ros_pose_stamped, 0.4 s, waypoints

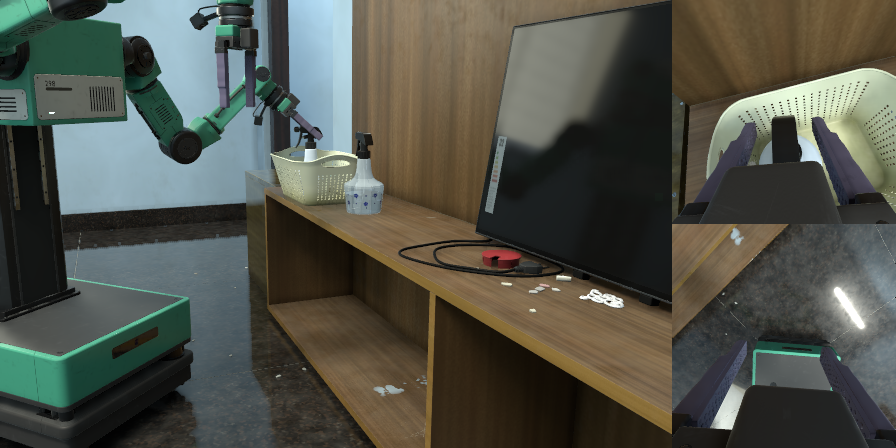R 443 83 708, 0 0 -100, 0 -100 0, 80. L 329 661 606, 61 42 -67, 57 -82 0, 60. Camera 1111 -939 719, -40 89 -21, 91 41 0
right_pose: {position: {x: 0.4431, y: 0.0833, z: 0.7079}, orientation: {x: 1.000, y: 0.000, z: -0.002, w: 0.001}}
right_gripper: {position: 0.0800}
left_pose: {position: {x: 0.3294, y: 0.6607, z: 0.6064}, orientation: {x: -0.873, y: -0.270, z: -0.387, w: 0.121}}
left_gripper: {position: 0.0601}

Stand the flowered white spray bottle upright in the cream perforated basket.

right_pose: {position: {x: 0.4430, y: 0.0830, z: 0.7082}, orientation: {x: 1.000, y: 0.000, z: -0.001, w: 0.000}}
left_pose: {position: {x: 0.3276, y: 0.6589, z: 0.6179}, orientation: {x: -0.873, y: -0.270, z: -0.388, w: 0.122}}
